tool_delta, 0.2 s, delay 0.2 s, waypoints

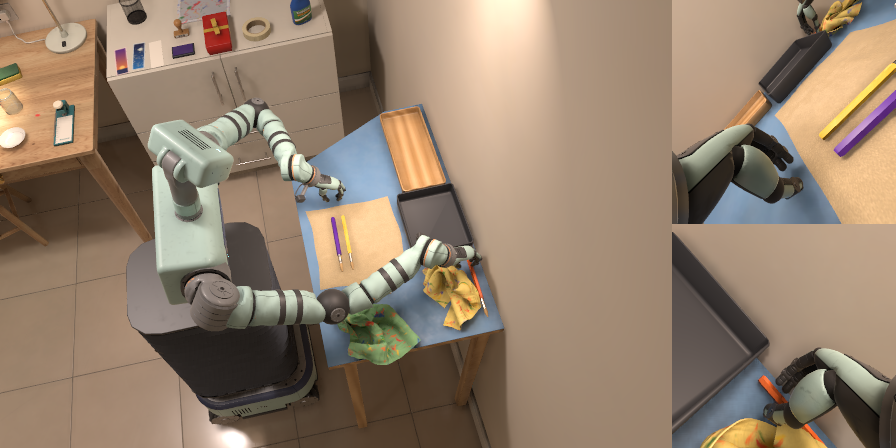R 234 1588 822, 17 98 4, 96 -17 24, 25, tips 12 20 105, 18 58 105, 3 58 105. L -149 1583 1066, 0 100 0, -98 0 -19, 19, tips 12 -23 104, 17 -55 106, 3 -55 105. Base. Camera 1616, -7 85 52, 100 9 0

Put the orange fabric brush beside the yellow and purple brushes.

R500501502500500500499t501500500i500500500m500501499 L500500501500500500501t499500500i501500500m500500500 B500500500
